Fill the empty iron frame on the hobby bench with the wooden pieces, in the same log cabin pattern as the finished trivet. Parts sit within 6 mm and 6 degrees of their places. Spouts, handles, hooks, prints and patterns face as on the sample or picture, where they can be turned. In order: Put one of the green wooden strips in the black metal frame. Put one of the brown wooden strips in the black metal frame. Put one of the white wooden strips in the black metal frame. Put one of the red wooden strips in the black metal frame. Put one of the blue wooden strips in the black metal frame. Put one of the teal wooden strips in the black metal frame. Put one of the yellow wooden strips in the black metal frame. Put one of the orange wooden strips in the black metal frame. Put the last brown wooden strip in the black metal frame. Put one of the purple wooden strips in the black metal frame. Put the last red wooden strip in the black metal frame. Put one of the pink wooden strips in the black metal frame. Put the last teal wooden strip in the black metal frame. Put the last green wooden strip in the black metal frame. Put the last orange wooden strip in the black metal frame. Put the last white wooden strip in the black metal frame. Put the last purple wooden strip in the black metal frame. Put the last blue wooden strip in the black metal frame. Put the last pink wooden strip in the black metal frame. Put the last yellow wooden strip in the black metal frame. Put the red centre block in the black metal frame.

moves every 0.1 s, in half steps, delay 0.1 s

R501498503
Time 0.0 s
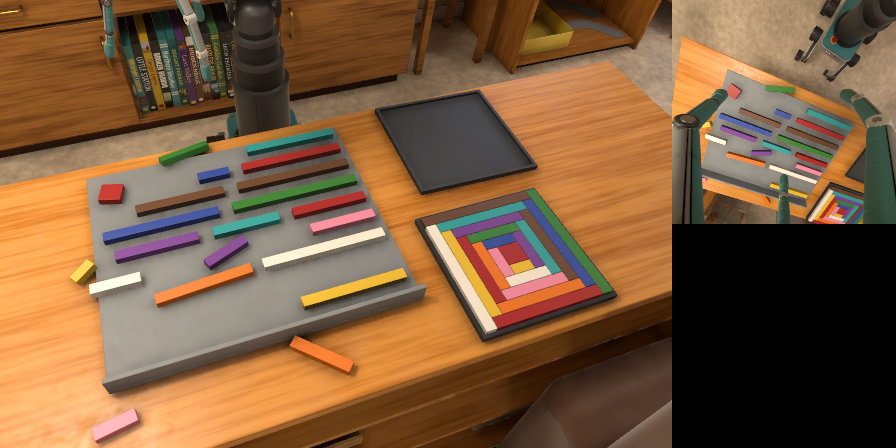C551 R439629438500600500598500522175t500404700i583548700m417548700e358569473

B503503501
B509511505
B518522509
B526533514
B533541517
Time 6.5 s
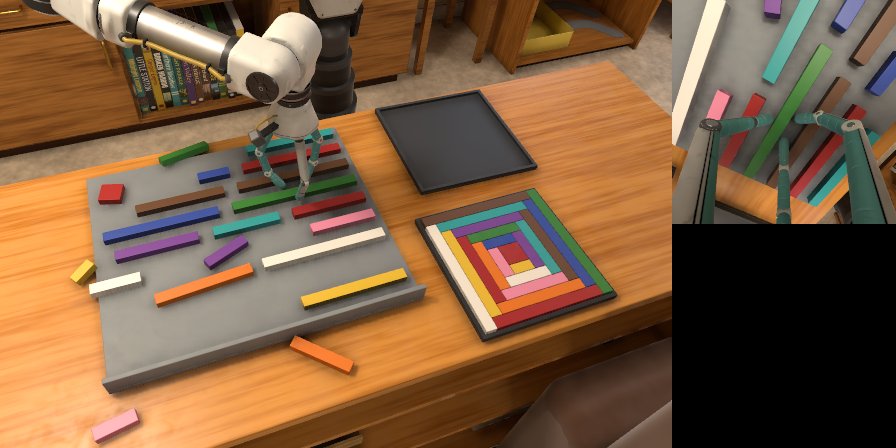C551 R488688418500600500467500594037t500475699i522512700m478512700e403600440

hold
hold
hold
Rt500503502i498499500m503499500
hold
Rt500504501i498499500
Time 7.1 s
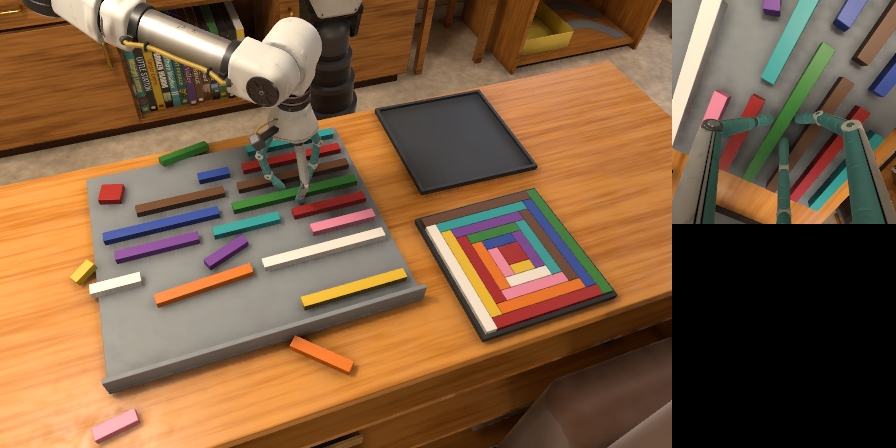C551 R488689418500600500467500594032t500478701i520512700m481511700e403600440

Rt500507499
Rt500507499
Rt500507499
Rt500508498m499499499
Rt500509497i500497499m499497499
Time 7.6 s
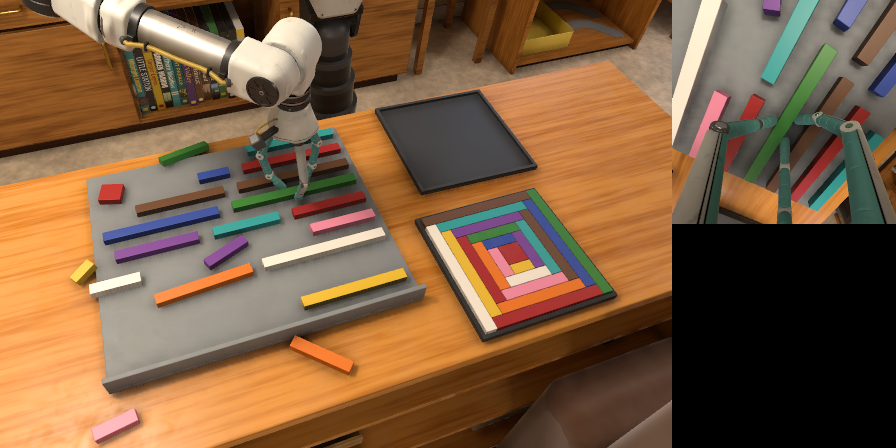C551 R488689418500600500467500594029t500484701i519513700m481513700e403600440

Rt500509498i499495499m499495499
Rt500509497i499493498m500493499
Ri499492498m501492499
Rm502492499
hold
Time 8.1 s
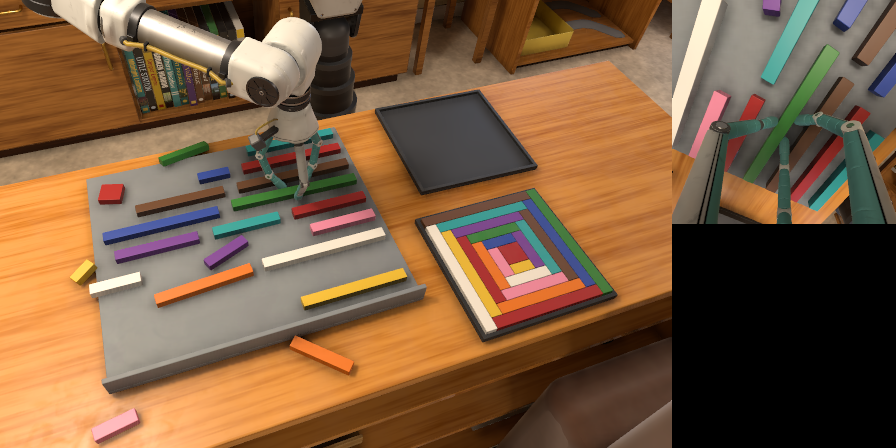C551 R488689418500600500467500594028t500484700i519512699m481512699e403600440

hold
R505474504500498500500e501484503
R514450509500492500500e504480500
R545438523500480500500e529470485
R576444540502468501500
R603460550502460501500
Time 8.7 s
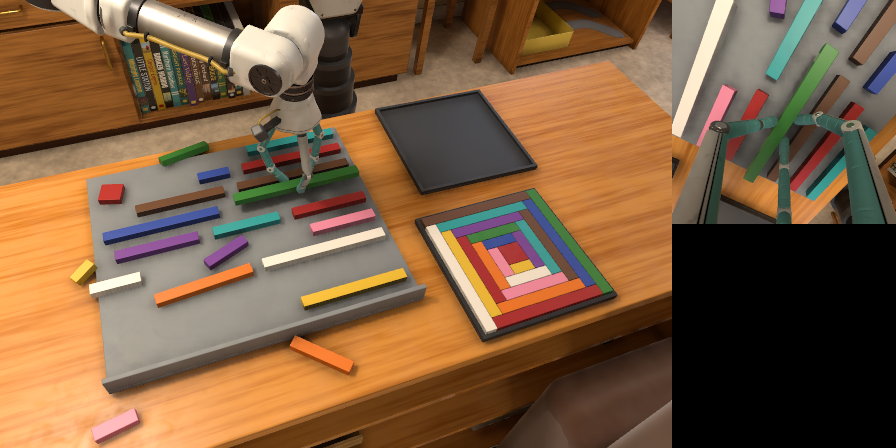C551 R492682420501600500461500592028t500484700i519512699m481511699e408595438

R611474556500456500500
R610486558500454500500
R608490557501454498500e598484459
R605494555501454498500
R602496551501454498500
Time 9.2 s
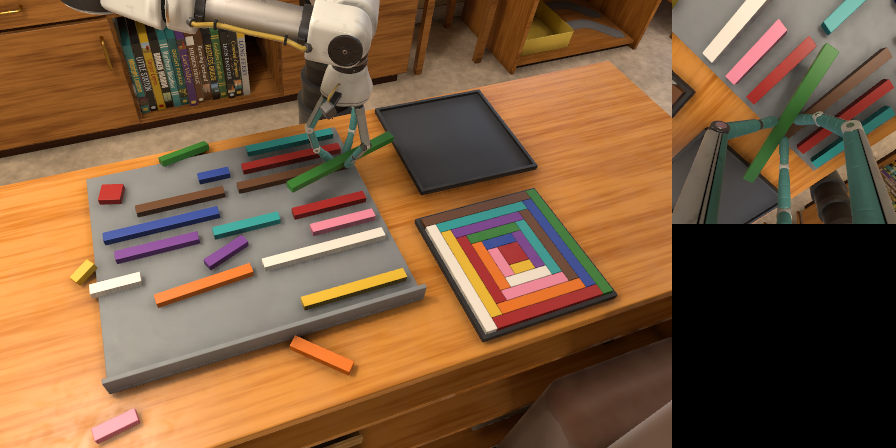C551 R514678431500600501434500575028t500484700i519512699m481511699e429591428

R600498551501454498500
R598498550501454498500
R598498550501454498500
R597498552501454498500
R598498550501454498500e599502491
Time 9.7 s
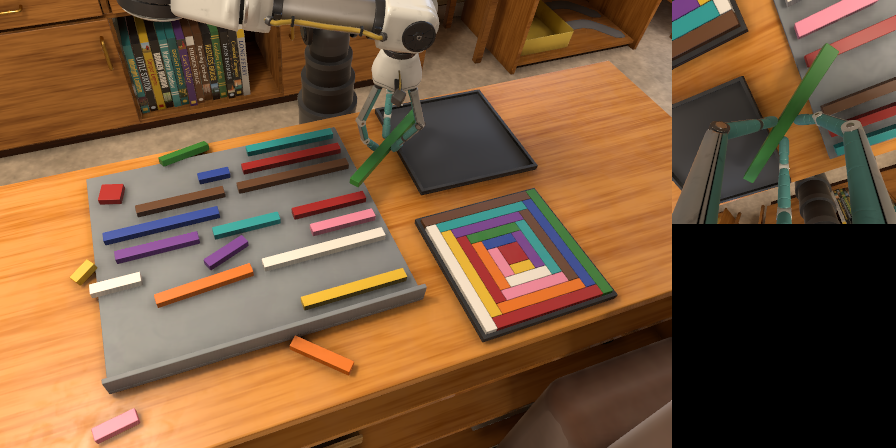C551 R535678441500600501413499549028t500484700i519512699m481511699e451591423

R598498550501454498500e601502496
R598498550501454498500e603502501
R600498551501454498500
R602498551501454498500
R604500552500454500500
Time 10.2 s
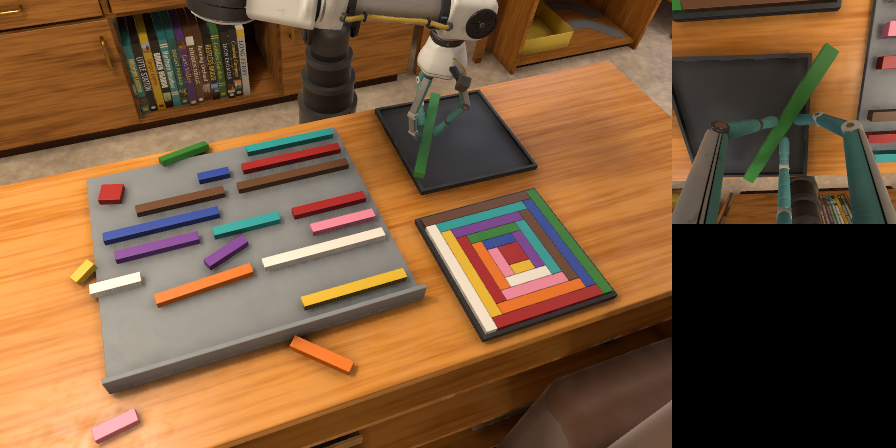C551 R555678451500600502401500517028t500484700i519512699m481511699e474591423

R605500553500454500500
R608502557500454500500
R612506558501454498500
R612514558501458498500
R591526546501466498500
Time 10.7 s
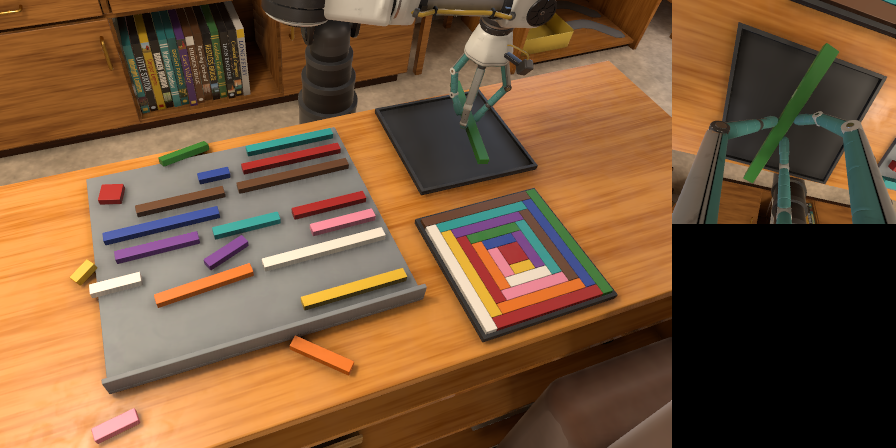C551 R578679462499600503401499483028t500484700i519512699m481511699e499595429

R564534534501476498500
R532528517501486498500
hold
R503504503
hold
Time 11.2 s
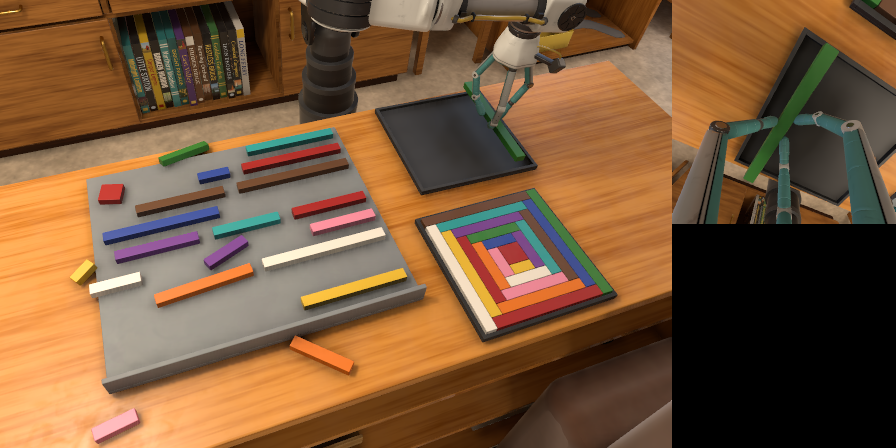C551 R588684467499600503405500470028t500484700i519512699m481511699e507599433

hold
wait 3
R500500500
hold
hold
R499508502
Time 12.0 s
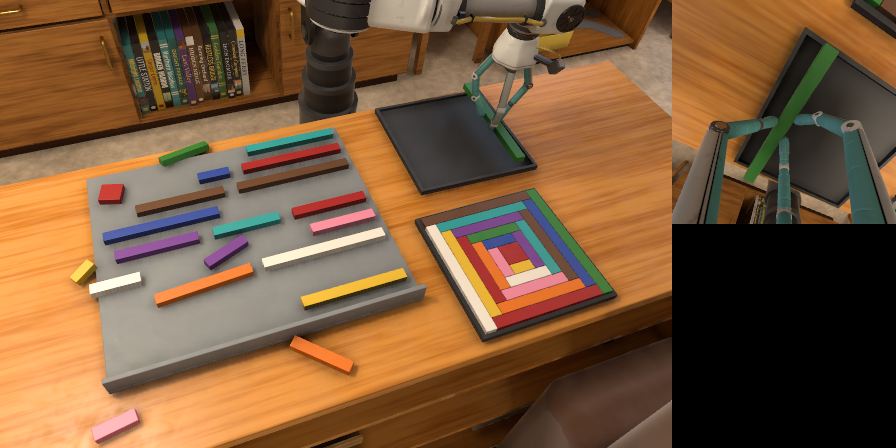C551 R588684467499600503405500470028t500484700i519512699m481511699e506599433

R499516502502498501500
R499520502
R500516500
R502510496
R503504495
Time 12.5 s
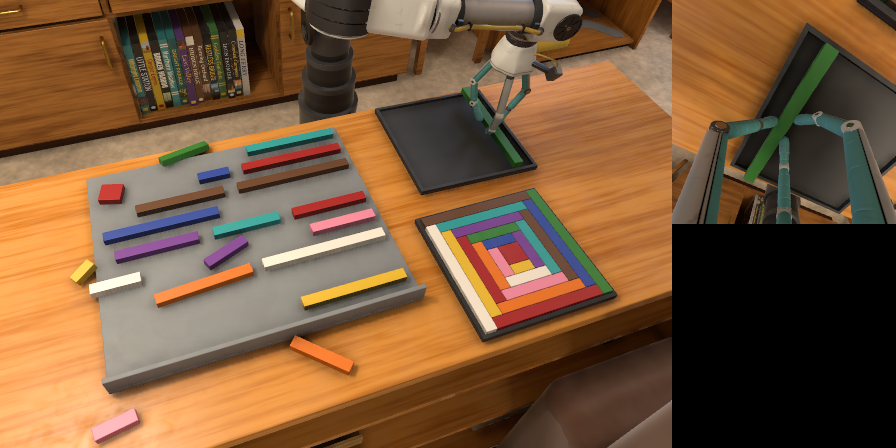C551 R588688466499600504405500469028t500484700i519512699m481511699e506601432

R503502495497500501500
R503502499496500500500
R501502503
R500504504495500497500
R500504504
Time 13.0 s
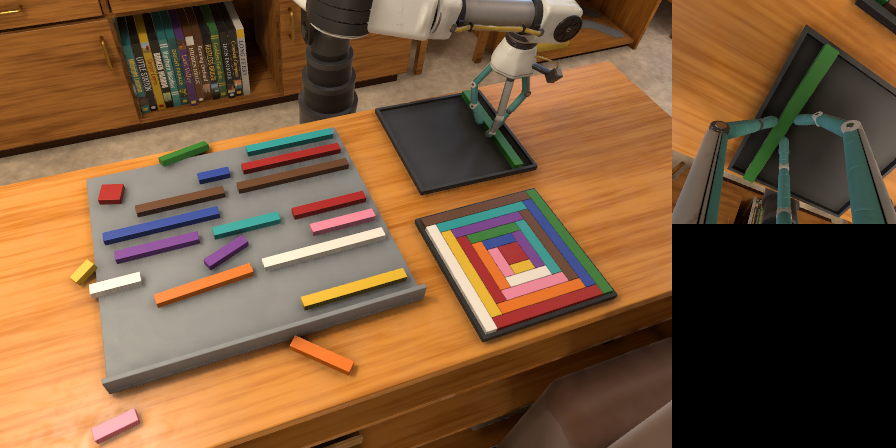C551 R588689466499600502405500469028t500483700i519512699m481511699e507601433

R499504506
R500502504
hold
hold
hold
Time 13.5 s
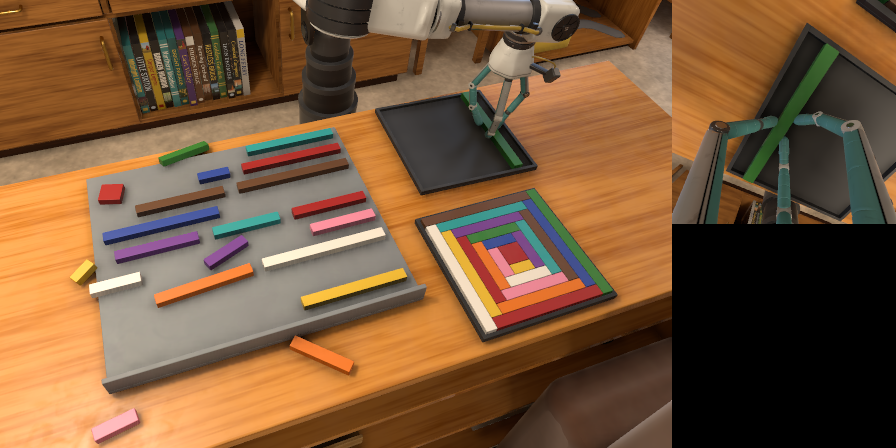C551 R588689466500600501405500469028t500483700i519512699m481511699e507601433

Rt500503499i500500501m501500500
Rt500501500i499500500m500500501
Rt500499500i501500500m499500500
Rt500498500m498500500
Rt500498500i503500500m497500500
Rt500498500i503501500m497501500
hold
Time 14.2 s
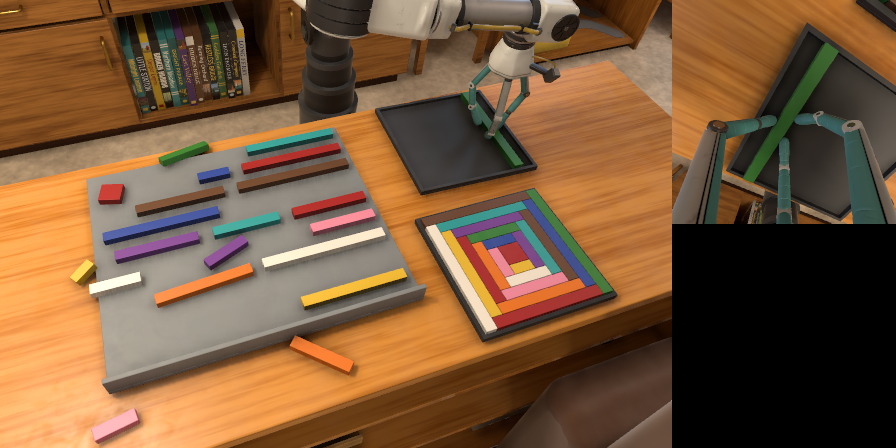C551 R588689466500600501405500469035t500480701i522513699m478513700e507601433

Rt500497500m500500499
R499498502502500496500t500497499i499499500m502499500
R497496501504500486500i498498500m503498500
R494496499506500477500i497498500
R491494500509502467500
R489494499511502461500e406520461
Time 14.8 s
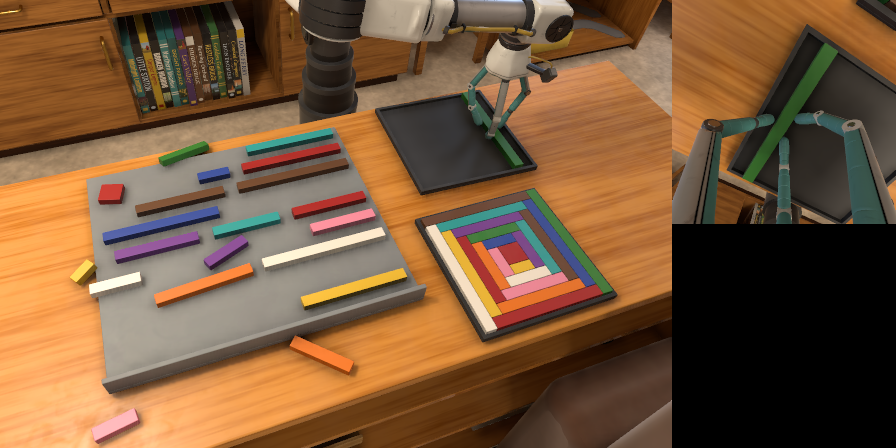C551 R588689466508600504405509469034t500477700i520512699m480512700e499603429

R491494500512502459500
R497496501510502465500
R510496507
R524498511
R530498512
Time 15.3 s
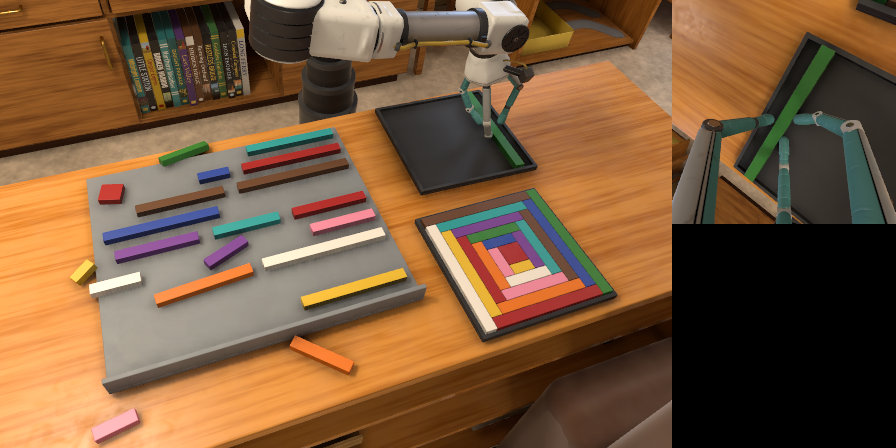C551 R589688466531595510410533472033t500477700i520512699m480511700e487606424

R528500511
R518498508
R512498508
hold
hold
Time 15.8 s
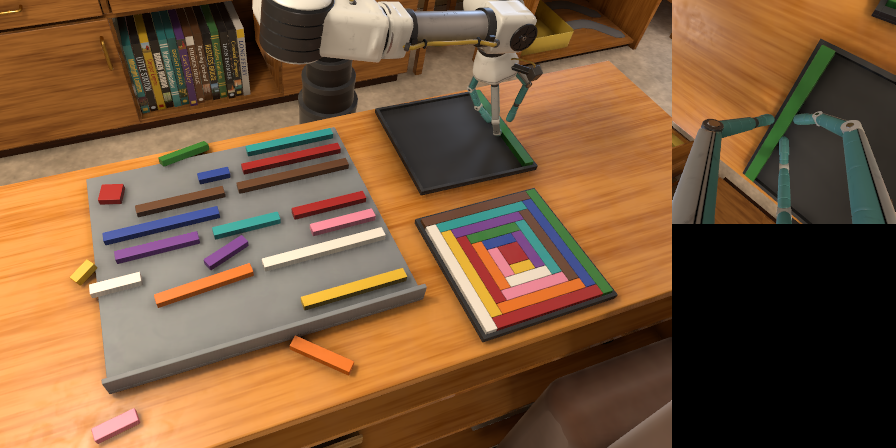C551 R593688468531594510410533472033t500477700i520512699m481512700e490607425

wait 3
Rm499499500
R503500503i500499501
Rm499498500
hold
Ri500498500
hold
Ri500498499
Rt500498500i503499499m497499500
R497498501t500497500i504500499m496499500
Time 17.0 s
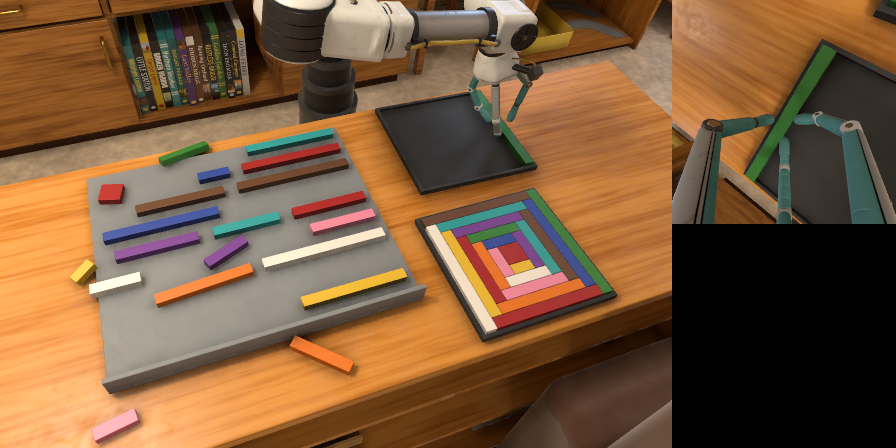C551 R593688468531594510410533472035t500476700i520512699m480512700e490607425

R494494499i504500500m496500500
R488474497500502500500i503500500m497500500
R480452495499508502500i500501500m499501500
R451444486498520504500m501501500
R419452476499532506500
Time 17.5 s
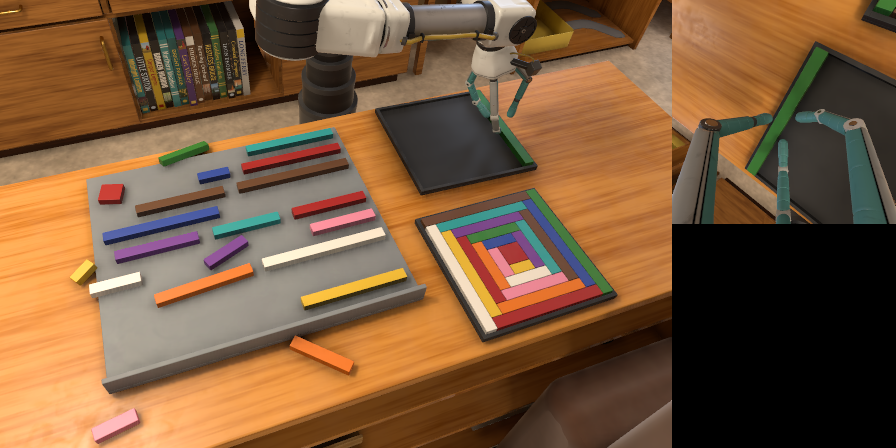C551 R588681466531595507408532478041t500474700i524513699m476513700e487603424

R394466467498540508500i499500500
R387478463499544511500
R387488463499544511500e410462494
R392494466501546512500e414470495
R394496467501546512500
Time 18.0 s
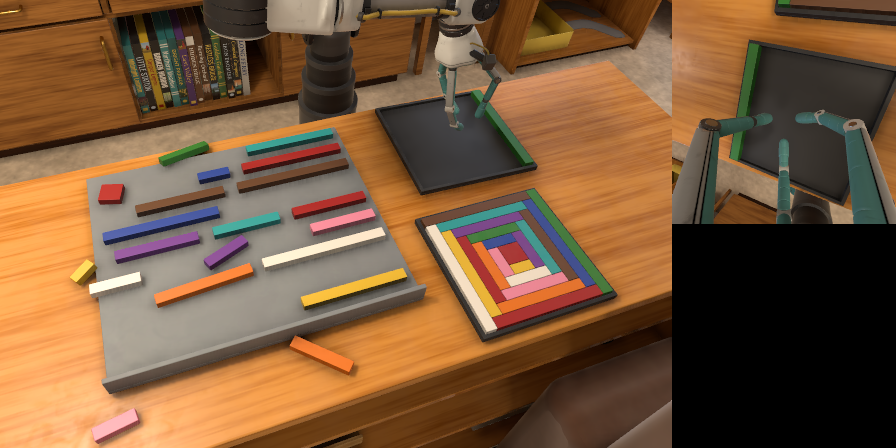C551 R567678458527596499404527505040t500474700i523513699m477513700e468594422

R399498466501546512500
R401498465501546512500
R402498468503546512500
R402498468503546512500
R402498468504546511500e415490513
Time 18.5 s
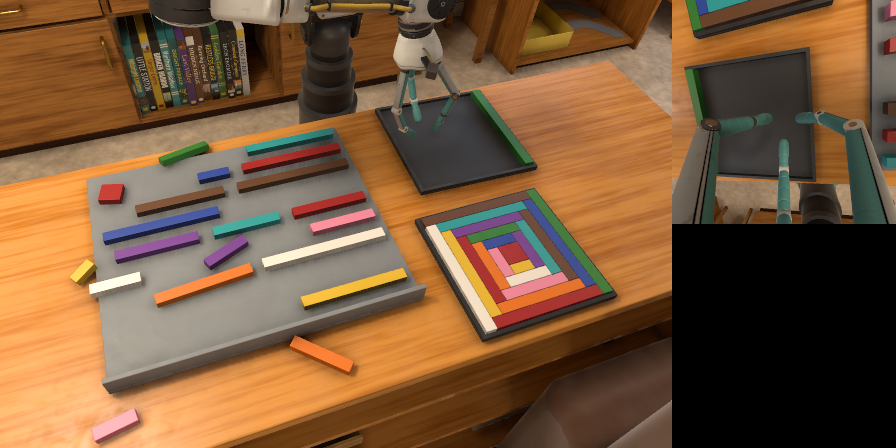C551 R543678449517598493410518540040t500474700i523513699m477513700e451592423

R403498466504546511500
R403498466506546511500
R403498466507546510500
R401498465507546510500
R398498464507546510500
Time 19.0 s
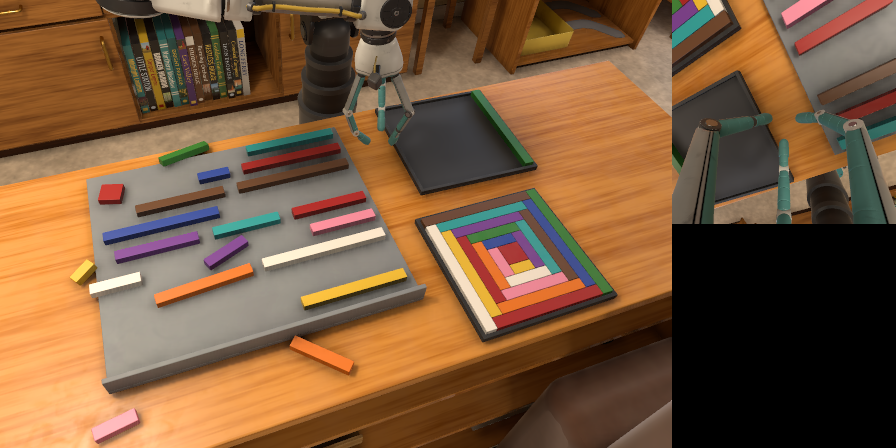C551 R523678442509599493426512566040t500474700i523513699m477513700e432591427

R396498463507544510500e396506538
R394500462507544508500
R391500460508546506500
R386506461508546506500
R387512459508544506500
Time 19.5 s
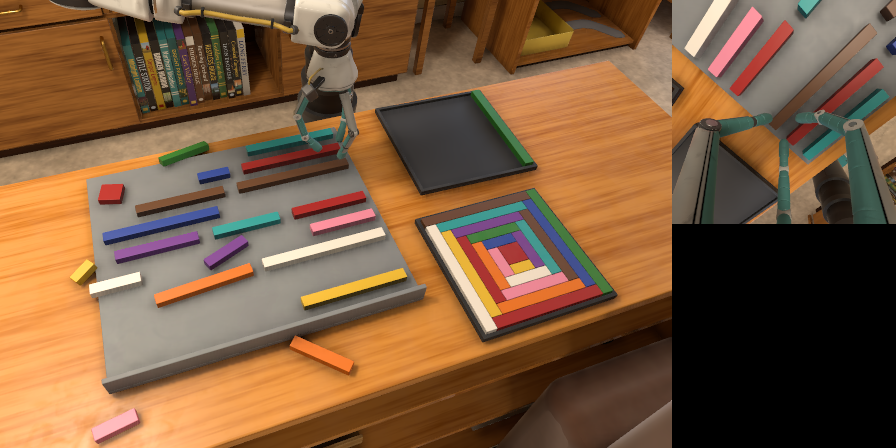C551 R500678434503600497451504587040t500474700i523513699m477513700e410594436

R407526468506534505500
R436536477505524504500
R466530489503514503500
hold
hold
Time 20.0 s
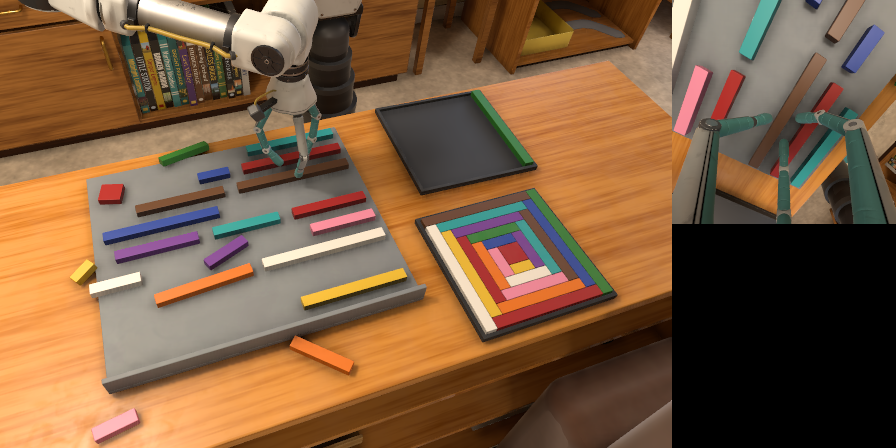C551 R486684429500600501467499594040t500474700i523513699m477513700e400599443

hold
hold
R501510503e497498503
R501522503498500499500
R501526503
R502520501
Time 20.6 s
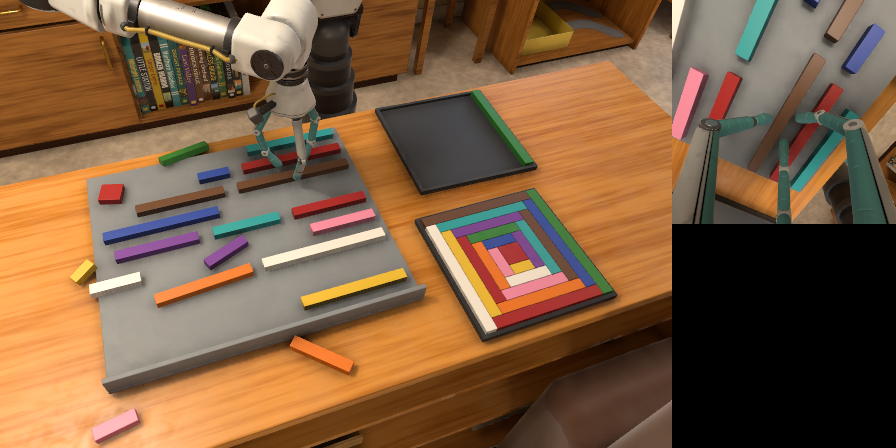C551 R486687429500600500467500594040t500474700i523513699m477513700e400599443

R501512503
hold
hold
hold
Rt500504501i496498500m504498500
Rt500503501
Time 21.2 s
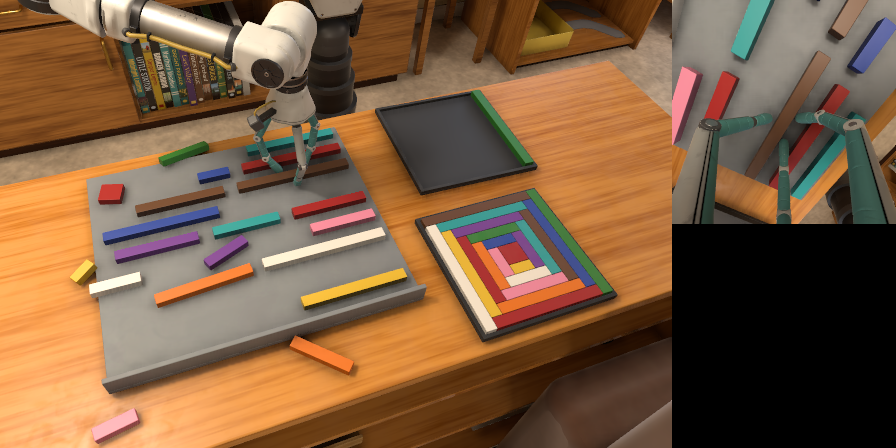C551 R486689429500600500467500594040t500474700i523513699m477513700e400600443

Rt500504501
Rt500505500
Rt500506500
Rt500506499
Rt500507499
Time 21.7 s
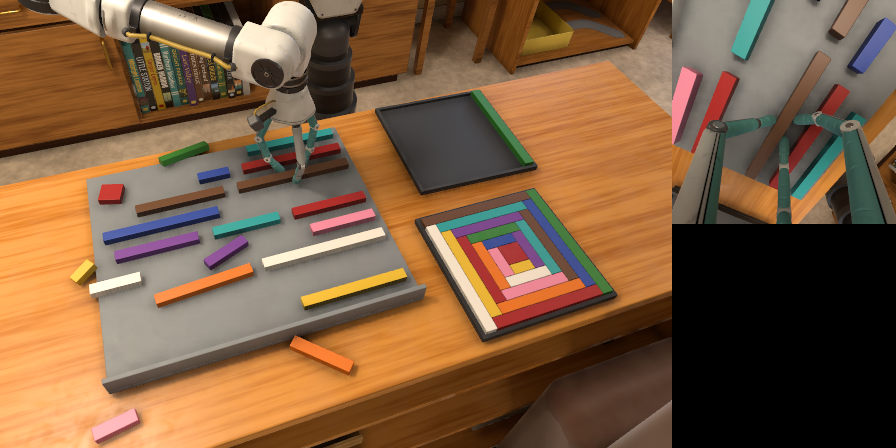C551 R486689429500600500467500594030t500481701i519512699m481512700e400600443

Rt500508498m500498500
Rt500509497i500498500m501497499
Rt500509497i501496501m501495499
Ri501494500m501493498
Ri500492500m502492498
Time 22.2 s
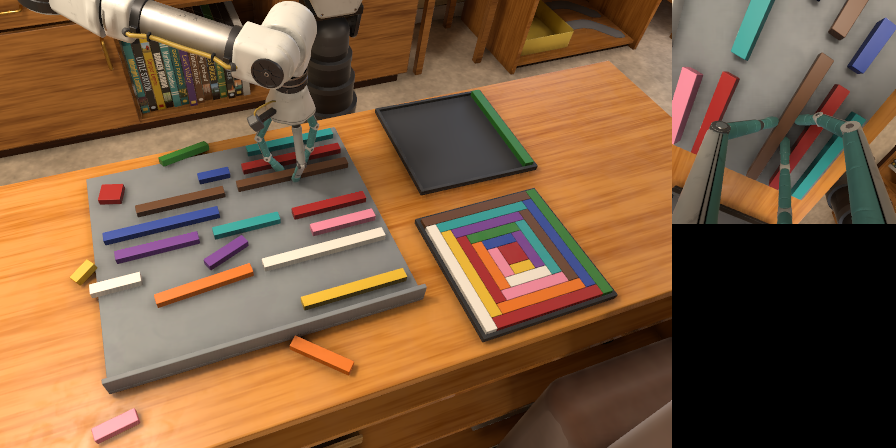C551 R486689429500600500467500594029t500485700i520513700m481513700e400600443

Ri498492499m502491498
hold
R505484504
R510458507
R529442522
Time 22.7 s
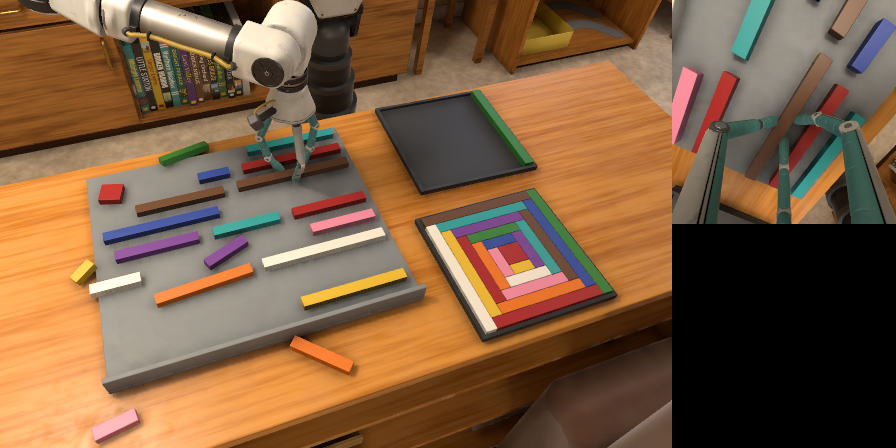C551 R487687429500600500467500594028t500483700i519512700m481511699e400599443

R560440546
R591454566e580464451
R609470579499502502500
R615482584
R616490587
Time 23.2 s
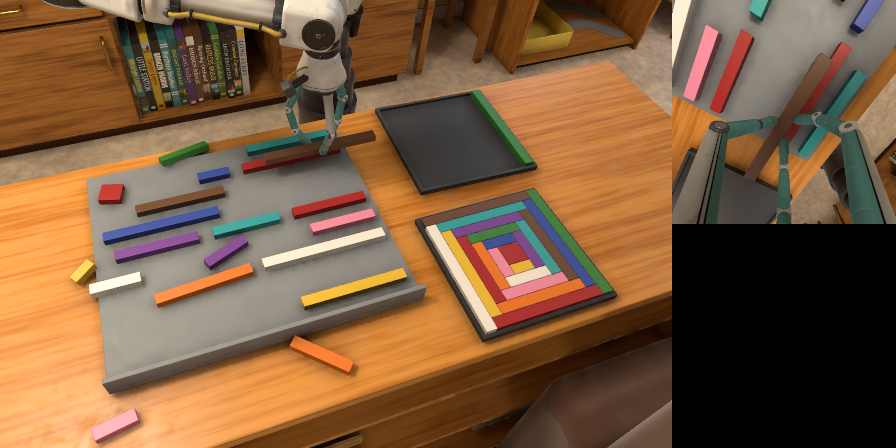C551 R504678441499600499468501595028t500483700i519512700m480511699e418592432

R617494589e640478450
R617496589503502499500e646482460
R616498587e650484470
R616500587e652490480
R616500587501502498500e650488490
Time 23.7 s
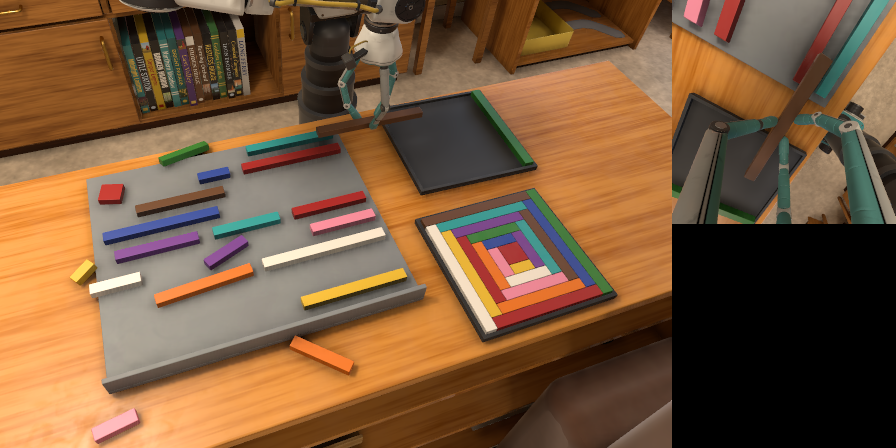C551 R528678459499600500469500595028t500483700i519512700m480511699e450587424

R616500587e652496500
R616502587e652500511
R615508586e647502520
R602516576e628506524
R578528560500502500500e599520519
